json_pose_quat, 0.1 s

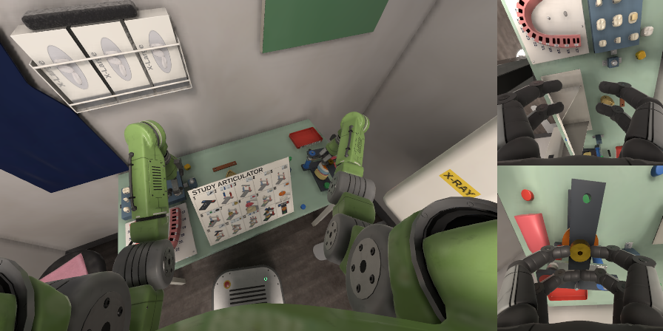R 579 -458 945, 7 1 -100, -22 97 0, 22, tips 19 -18 130, 18 20 130, -18 6 126, -18 -7 126. L 463 219 1065, 0 0 -100, 100 4 0, 49, tips 18 32 130, 18 -32 131, -18 -32 130, -18 32 131. Base. Head -7 56. Camera 104 -9 1668, 56 -7 -83, -12 -99 0
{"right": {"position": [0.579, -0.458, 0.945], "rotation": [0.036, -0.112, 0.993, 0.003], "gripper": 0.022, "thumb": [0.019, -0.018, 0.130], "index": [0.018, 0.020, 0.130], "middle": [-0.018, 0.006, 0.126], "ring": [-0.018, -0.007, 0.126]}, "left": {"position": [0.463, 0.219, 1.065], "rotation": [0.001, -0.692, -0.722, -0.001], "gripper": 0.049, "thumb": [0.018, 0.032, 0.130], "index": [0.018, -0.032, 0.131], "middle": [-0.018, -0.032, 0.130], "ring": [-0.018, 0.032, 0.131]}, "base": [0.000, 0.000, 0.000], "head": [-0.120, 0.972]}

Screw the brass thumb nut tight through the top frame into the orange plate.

{"right": {"position": [0.577, -0.467, 0.941], "rotation": [0.035, 0.136, 0.990, -0.006], "gripper": 0.007, "thumb": [0.019, -0.001, 0.121], "index": [0.018, -0.006, 0.116], "middle": [-0.018, -0.005, 0.119], "ring": [-0.018, 0.005, 0.119]}, "left": {"position": [0.463, 0.219, 1.066], "ring": [-0.018, 0.032, 0.130]}}
